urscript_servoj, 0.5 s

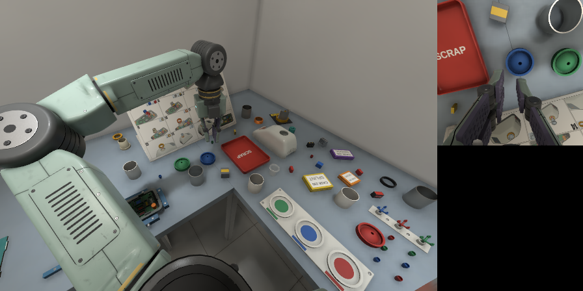R joints -39 112 77 104 64 97 -68, 655 -144 104, -1 0 -100, 3 100 0, 17. Torso joints 583. Base. Camera 234 -27 467, 69 -24 -68, -32 -95 0
servoj([-0.6726, 1.9627, 1.3413, 1.8235, 1.1220, 1.6865, -1.1940])
rq_move(220)
set_torso([0.583])
set_base([0.000, 0.000, 0.0000])

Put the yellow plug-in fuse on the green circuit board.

servoj([-0.2627, 1.9349, 1.5034, 1.3773, 1.2233, 1.7033, -0.9822])
set_base([0.000, 0.000, -0.0001])
